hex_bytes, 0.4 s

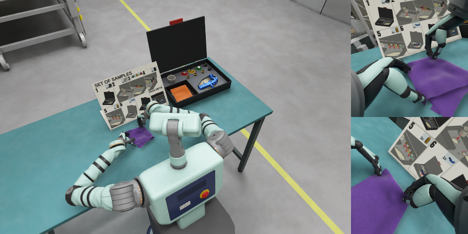R -211 1157 952, -9 97 -22, -68 10 72, 1, tips 13 33 103, 18 46 105, 3 47 104. L -268 1165 859, 44 82 36, 55 7 -83, 71, tips 13 3 104, 18 -79 105, 3 -81 105. Base. Camera 1180, 0 75 66, 100 0 0

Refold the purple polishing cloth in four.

800800800800800800FFF8008008008008008008008008008097F97FA80080080069983771E81580187680181E85D7FB800800800
